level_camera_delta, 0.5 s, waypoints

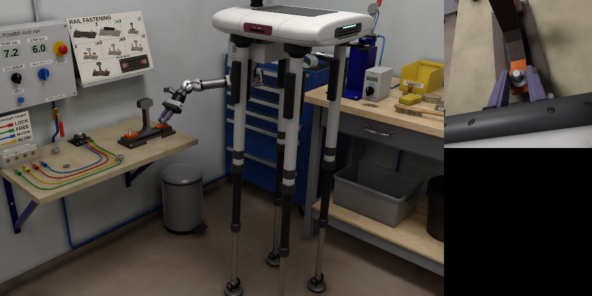R -302 812 2171, -54 63 -55, -72 0 70, 26. Base. Camera 880, 0 41 91, 100 0 0

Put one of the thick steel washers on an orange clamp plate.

R500501500500500500513 B500500500
